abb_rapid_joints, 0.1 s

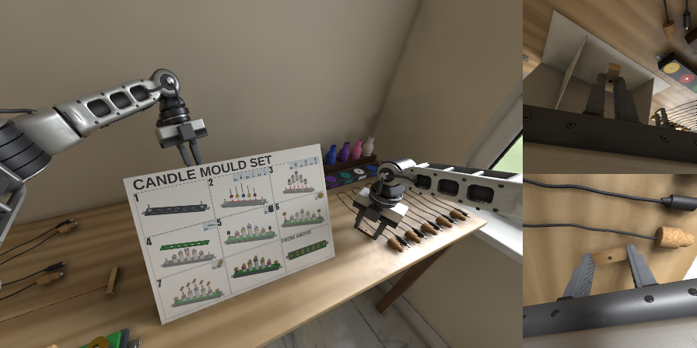R joints 91 24 -113 66 -79 69 71, 550 -166 795, 0 0 -100, -51 -86 0, 43. L joints 92 57 -82 76 -69 104 83, 462 320 971, -20 -33 -92, 86 -51 0, 13. Torso joints 353. Base. Camera 124 27 1243, 78 25 -58, 30 -95 0
T_ROB_R: MoveAbsJ [90.7,23.6,-113.5,65.6,-79.4,69.4,70.6], vmax, fine, tool0;
T_ROB_R: g_MoveTo 43.4;
T_ROB_L: MoveAbsJ [91.7,57.1,-81.6,75.8,-68.5,103.7,83.0], vmax, fine, tool0;
T_ROB_L: g_MoveTo 12.8;
Set_torso [353.0];
Set_base [0.0,0.0,0.0];

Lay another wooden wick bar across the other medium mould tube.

T_ROB_R: MoveAbsJ [92.2,24.2,-113.1,67.0,-79.0,70.7,70.9], vmax, fine, tool0;
T_ROB_R: g_MoveTo 33.4;
T_ROB_L: MoveAbsJ [91.7,57.1,-81.6,75.9,-68.5,103.7,83.0], vmax, fine, tool0;
T_ROB_L: g_MoveTo 0.4;
